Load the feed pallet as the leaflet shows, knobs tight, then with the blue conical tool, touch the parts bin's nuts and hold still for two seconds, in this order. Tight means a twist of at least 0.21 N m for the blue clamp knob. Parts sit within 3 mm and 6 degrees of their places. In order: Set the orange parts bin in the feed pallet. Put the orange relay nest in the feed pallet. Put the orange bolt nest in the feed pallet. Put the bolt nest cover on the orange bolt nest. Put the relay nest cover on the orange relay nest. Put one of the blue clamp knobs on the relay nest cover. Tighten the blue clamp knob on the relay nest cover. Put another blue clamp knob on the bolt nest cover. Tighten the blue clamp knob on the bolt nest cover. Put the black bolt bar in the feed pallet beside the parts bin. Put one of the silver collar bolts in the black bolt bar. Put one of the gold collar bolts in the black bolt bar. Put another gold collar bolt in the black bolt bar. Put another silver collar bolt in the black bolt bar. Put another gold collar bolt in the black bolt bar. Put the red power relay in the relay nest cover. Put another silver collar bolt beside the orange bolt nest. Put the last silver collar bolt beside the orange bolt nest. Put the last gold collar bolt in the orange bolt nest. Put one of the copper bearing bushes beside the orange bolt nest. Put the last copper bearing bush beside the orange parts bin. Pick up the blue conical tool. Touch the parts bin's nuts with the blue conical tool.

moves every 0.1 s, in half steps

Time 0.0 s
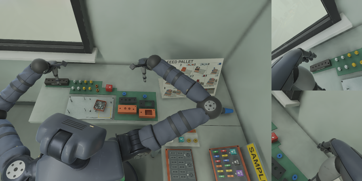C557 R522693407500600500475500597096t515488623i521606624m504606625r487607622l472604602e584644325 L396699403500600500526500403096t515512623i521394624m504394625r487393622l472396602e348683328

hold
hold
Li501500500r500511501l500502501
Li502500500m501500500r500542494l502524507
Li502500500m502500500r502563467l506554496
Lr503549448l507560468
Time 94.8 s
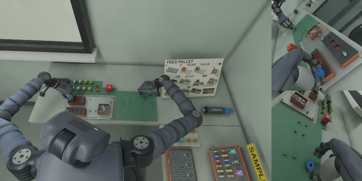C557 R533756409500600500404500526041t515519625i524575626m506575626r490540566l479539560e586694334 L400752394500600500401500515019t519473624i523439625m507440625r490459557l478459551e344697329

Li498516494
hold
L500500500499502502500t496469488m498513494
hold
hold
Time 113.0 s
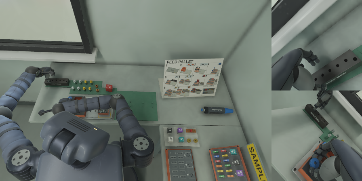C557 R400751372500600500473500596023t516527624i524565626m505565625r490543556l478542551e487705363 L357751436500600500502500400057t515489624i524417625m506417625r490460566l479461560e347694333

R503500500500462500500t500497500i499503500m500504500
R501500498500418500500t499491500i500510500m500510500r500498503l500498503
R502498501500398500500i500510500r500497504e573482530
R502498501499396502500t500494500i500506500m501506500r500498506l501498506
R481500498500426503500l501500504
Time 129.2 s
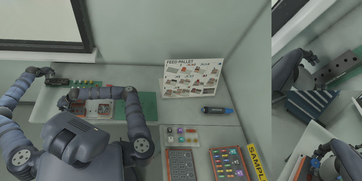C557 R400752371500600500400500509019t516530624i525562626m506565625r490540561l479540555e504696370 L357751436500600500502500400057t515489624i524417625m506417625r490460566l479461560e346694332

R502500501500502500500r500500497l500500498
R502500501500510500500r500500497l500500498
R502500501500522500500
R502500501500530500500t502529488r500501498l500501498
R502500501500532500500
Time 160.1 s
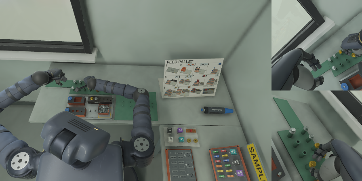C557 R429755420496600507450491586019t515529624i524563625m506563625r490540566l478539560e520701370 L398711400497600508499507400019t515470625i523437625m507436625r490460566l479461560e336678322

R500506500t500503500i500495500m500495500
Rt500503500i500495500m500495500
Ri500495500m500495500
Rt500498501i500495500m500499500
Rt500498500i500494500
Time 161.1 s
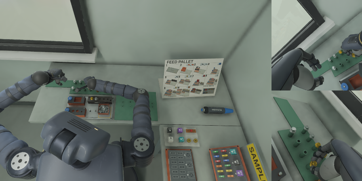C557 R429756420496600508451491586010t515532624i524556625m506558626r490540563l479540557e520701370 L398711399497600508499507400019t515470625i523437625m506436625r490460566l479461560e336678322

R501458498m500494497r500500497l500500498e504470508
R505436494m500494497r500500497l501501498
R514430486r500500497l501501498
R536446464
R556470442498500499500r500501498l500500498
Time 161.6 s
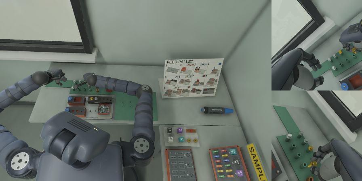C557 R433742416495600508451491586009t515533624i524555625m506558626r490540559l479540554e527694371 L398711399497600508499508400019t515470625i523437625m506436625r490460566l479461560e336678322

R566488432t501508498i499496499m500493497r500501498l500500498
R566496432t501509497i499496498m499492496e572496486
R557504441t501510497r500501498l500501499e564498484
R547508450l500501499e551504484
R532520466r500501499e533508488
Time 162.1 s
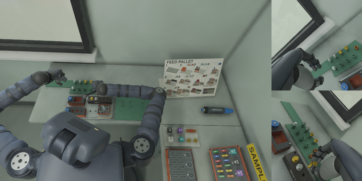C557 R449741399495600508451491587008t514533624i523555625m506557626r490542556l478541551e545694367 L398711399497600508499508400019t515470625i523437625m506436625r490460566l479461560e336678322

R518528481r499502499
R507520491498498499500t501508498i500498499m500493496
R501508498t501506499i500499500m500494497
hold
hold
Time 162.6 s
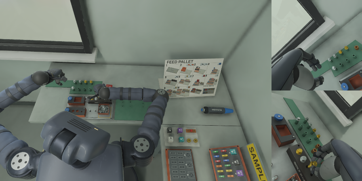C557 R451745396496600507450492586009t515532624i524555625m506557626r490543556l478542551e547695366 L398711399497600508499507400019t515470625i523437625m506436625r490460566l479461560e336678322

R498500499502500497500
R496502499507500495500
R496504499
R498506499
R501506498
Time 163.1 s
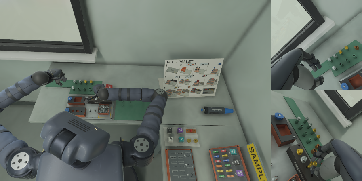C557 R451745396498600510450491586009t515532624i524555625m506557626r490543556l478542551e545696366 L398711399497600508499507400019t515470625i523437625m506436625r490460566l479461560e336678322

R501508498
R500510500
R500510500
R500508500
R500510500
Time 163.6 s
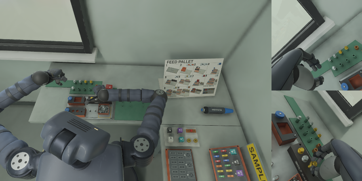C557 R451747396498599510450491586009t515532624i524555625m506557626r490543556l478542551e545697366 L398711399497600508499508400019t515470625i523437625m506436625r490460566l479461560e336678322

Rt500508497m500493496
Rt500509497i499498499m500492496
Rt500510497i499497499
R501508498
R501506498m500491496
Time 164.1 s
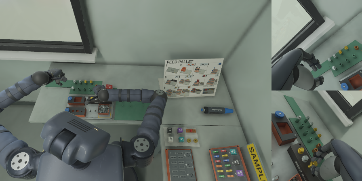C557 R451748396498599510450490586008t514533624i523555625m506558625r490543556l478542551e545697366 L398711399497600508499508400019t515470625i523437625m506436625r490460566l479461560e336678322

R501496498
R501484498
R500484500t500508498i500498499
Rt501506499i500499500m499492496
hold
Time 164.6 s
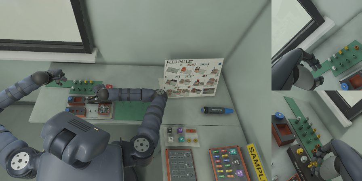C557 R451745396498600510450491586009t514533624i523555625m506558626r490543556l478542551e546696366 L398711399497600508499507400019t515470625i523437625m506436625r490460566l479461560e336678322

hold
R500498500506500499500
R500498497508500499500
R500500497506500499500
R500504500503500500500
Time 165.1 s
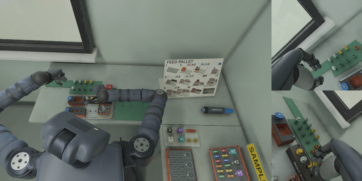C557 R451745396499599514450488585009t514532624i523555625m506558626r490543556l478542551e545697366 L398711399497600508499508400019t515470625i523437625m506436625r490460566l479461560e336678322

R500508500
R500510500
R500510500
R501508498
R501508498
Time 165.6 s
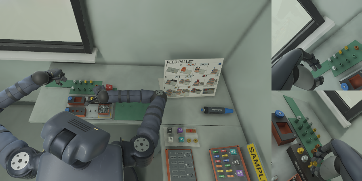C557 R451747396499599514450487585009t514532624i523555625m506558626r490543556l478542551e545698366 L398711399497600508499507400019t515470625i523437625m506436625r490460566l479461560e336678322

R500510500
R500510500t500508498
Rt500509497i500498499m500492496
R502510501t501511497m500491496
hold
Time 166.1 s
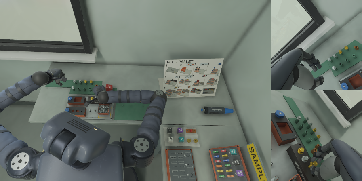C557 R451748396499599515450487585009t514533624i524555625m506558625r490543556l478542551e545698366 L398711399497600508499508400019t515470625i523437625m506436625r490460566l479461560e336678322

R503508500
R503496500
R500486500e499484504
R499486502t500508498
R500492500t500506499i499499500m499492496
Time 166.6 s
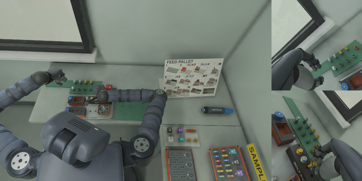C557 R451746396499599514450487585008t515533624i524555625m506558626r490543556l478542551e545696366 L398711400497600507499507400019t515470625i523437625m506436625r490460566l479461560e336678322

Rt500506498
hold
hold
R501500498
R501502498500500503500
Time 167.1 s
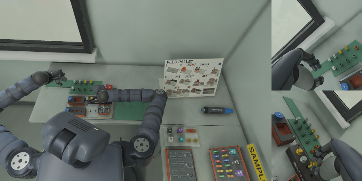C557 R451746396499599514450487585009t514533624i523555625m506558626r490543556l478542551e545696366 L398711400497600508499507400019t515470625i523437625m506436625r490460566l479461560e336678322

R501504498
R501506498
R500510500
R500510500
R500510500
